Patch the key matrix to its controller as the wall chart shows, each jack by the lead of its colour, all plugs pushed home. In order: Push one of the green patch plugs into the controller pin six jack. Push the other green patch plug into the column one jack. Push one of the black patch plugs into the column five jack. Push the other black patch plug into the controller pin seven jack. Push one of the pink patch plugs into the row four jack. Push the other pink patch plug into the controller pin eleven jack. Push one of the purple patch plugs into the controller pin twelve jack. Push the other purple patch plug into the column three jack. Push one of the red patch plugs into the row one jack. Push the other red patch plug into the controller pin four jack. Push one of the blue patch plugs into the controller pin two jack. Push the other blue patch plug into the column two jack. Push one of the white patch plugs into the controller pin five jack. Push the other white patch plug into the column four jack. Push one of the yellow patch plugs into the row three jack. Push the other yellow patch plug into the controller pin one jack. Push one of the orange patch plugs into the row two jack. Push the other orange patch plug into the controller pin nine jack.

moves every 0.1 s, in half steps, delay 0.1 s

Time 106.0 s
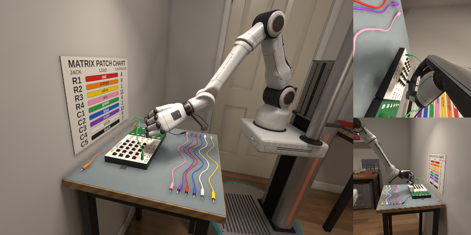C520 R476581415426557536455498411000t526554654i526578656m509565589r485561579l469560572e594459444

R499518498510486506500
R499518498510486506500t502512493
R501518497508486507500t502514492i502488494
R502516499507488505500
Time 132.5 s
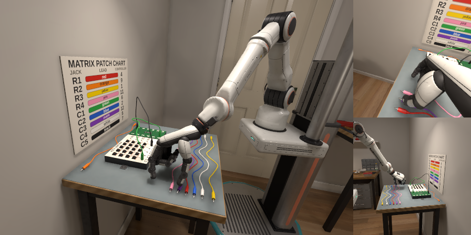C520 R500594362490591459403500525046t521520677i521613678m508562605r486557594l470555585e596463427

hold
R498498501500498500500
R491500500500494500500
R484504500500490500500
R484510500500488500500
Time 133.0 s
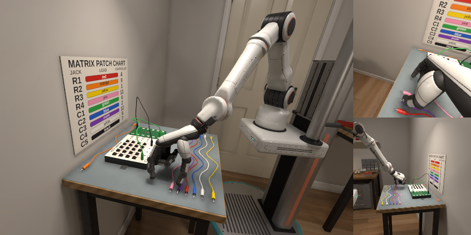C520 R498594362491591459403500522046t521520677i521613678m508562605r486557594l470555585e595464427

R487512501498492501500
R490512503
R484508504
R476502506
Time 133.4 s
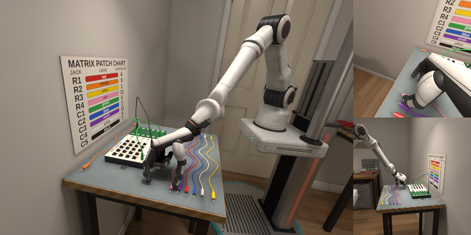C520 R494597362493591458402501517048t522518677i521613678m508562605r486557594l470555585e591466427

R468502509
R465502508501500502500t499503500
R467502507
R472500507t498504499i500501500
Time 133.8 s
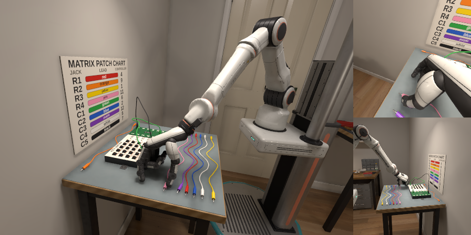C520 R487597363493591458401501517048t523518677i521612678m508562605r486557594l470555585e588469428

R487494505
R506488499501504502500
R527484494501508502500t498502500i500501500
R542486493501510502500t500499500
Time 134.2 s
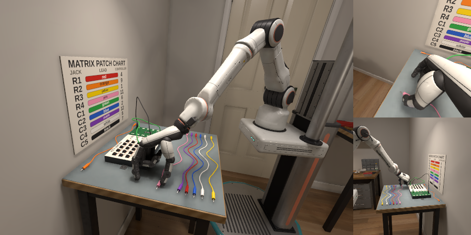C520 R487596363492591459402500519044t521521676i521613678m508562605r486557594l470555585e589468428

R542494497500510500500
R530498497500506500500
R516500500500504500500t501499501
hold
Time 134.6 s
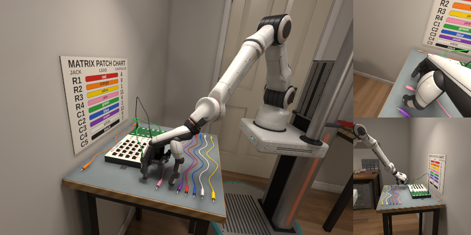C520 R494595362489591459403500525046t521520676i521613678m508562605r486557594l470555585e593466426

hold
R501498502
Rt500501498i500497495
R503502501498500501500t501506492i501491485
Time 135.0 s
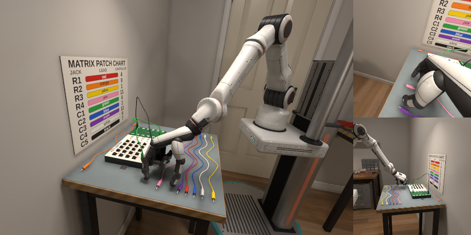C520 R494595362489591459403500526046t522520677i521613678m508562605r486557594l470555585e593466426

R502508503496502500500t501510483i502489480
R502514503494504501500t501508483i502490485
R502516503492504502500t500502492i502490494
R502516503492504502500t500504493i501490499
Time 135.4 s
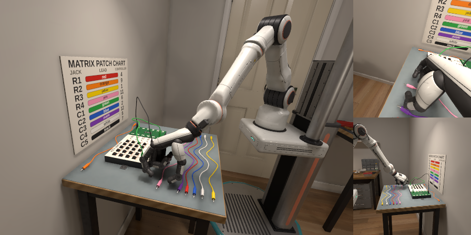C520 R494598362488589456404500527028t523530659i524597657m508562605r486557594l470555585e592467426

R503516505492504502500t501510496i501490500
R502516503t502510496i501494500
R503514501497500502500t501508499i500496500
R501512502t501503500
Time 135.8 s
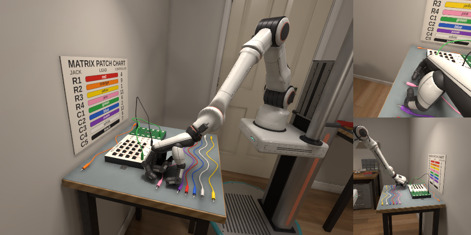C520 R494601362486587453404500529014t524540655i525589657m508562605r486557594l470555585e590469425

R502508503t500501500
R501502502t500502500
R503502501t500504500
Rt500503499i500496499l500500499
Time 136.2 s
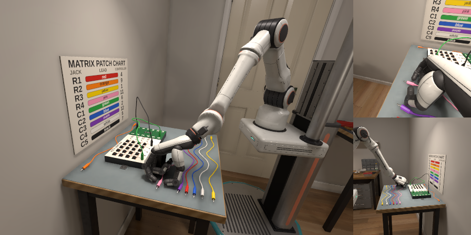C520 R494603362485587452404500529010t524543655i525588657m508562605r486557594l470555585e589470424

Rt501508497i502491496m500500497r500501496l500501497
Rt501513494i503485493m501500495r500500496l501500496
Rt502520491i504480490r500500496l501501496
Rt502518492i503483492m500500495r500500496l501501496
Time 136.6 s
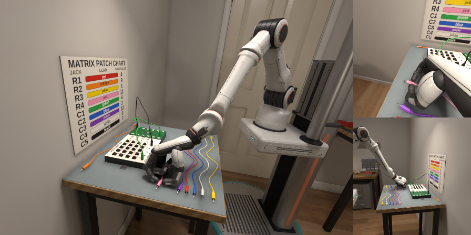C520 R494603362486587452404500529000t525552652i527578653m509562600r486557590l470556581e589470424

Rt501515494i502486494m500500496r500500496l501501496
Rt501512495i501488495m500500496r500501496
Rt501509495i501490495m500500496r500501496l500501497
Rt501508495i500491495m500500496r499501496l500501497
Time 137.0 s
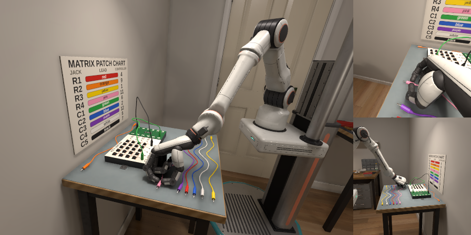C520 R494603362486587452404500529000t525552653i528578655m509562596r486557585l470557577e589470424

R503496501t500506496i500493496m500500496r499501496l500501497
R501490502m500501496r499501497l500501497
R501476502t501510497i502491496r500502498
R501466502
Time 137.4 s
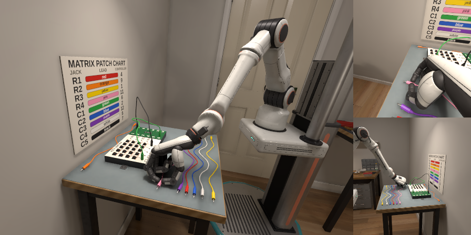C520 R494601362486587452404500529000t525552653i526577655m509563590r486559580l469559573e590469425

R503466501i502490496m500502499r500502499l500501499
R503474501
R501484502
hold
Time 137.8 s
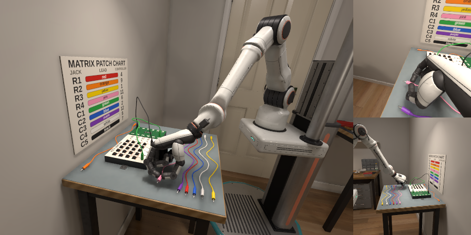C520 R494596362485587452404500529000t525552654i527577656m509564589r486560580l469560572e592466427

hold
hold
hold
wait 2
R501490506503496505500
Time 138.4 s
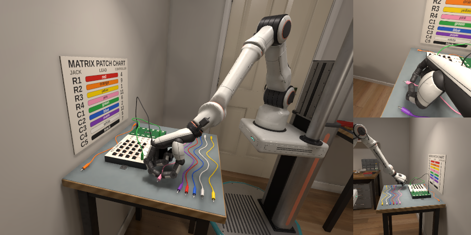C520 R494596362485587452404499528000t525552654i527577656m509564589r486561580l469560572e592466427

R499480510509492511500
R496466518515486519500
R494456526520482528500i502490494r499501499
R492448534524476535500t501512494i502488492
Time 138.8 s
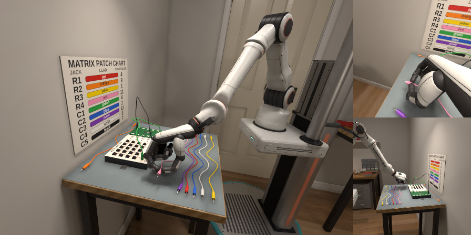C520 R492589366477589460403483518000t525552654i527577656m509564589r486561579l469560572e595463429

R491444537526474538500t502515493i503485491
R487444539527472540500t502517491i503483489
R487448539524472539500t503520490i504481488
R489454538521472538500t503521488i505480486
